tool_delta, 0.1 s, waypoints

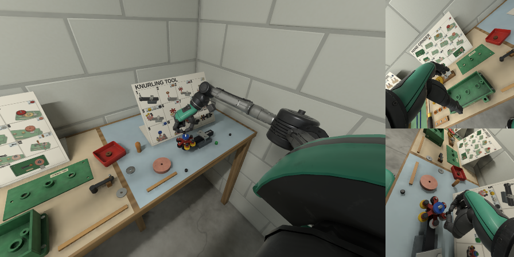R -24 431 530, 0 100 0, -97 0 -25, 2, tips 18 34 106, 19 57 108, 7 45 64, -10 42 57, -22 41 52. L -458 266 74, 0 100 0, 61 0 -79, 96, tips 15 12 123, 21 -106 124, 4 -106 125, -13 -107 122, -28 -104 102. Base. Head -38 34. Camera 1368, 3 61 79, 100 -4 0

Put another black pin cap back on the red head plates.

R498498516499500500499t500502498i500497498m500500500r500500500l501499501 L500500500 B500500500 E501500
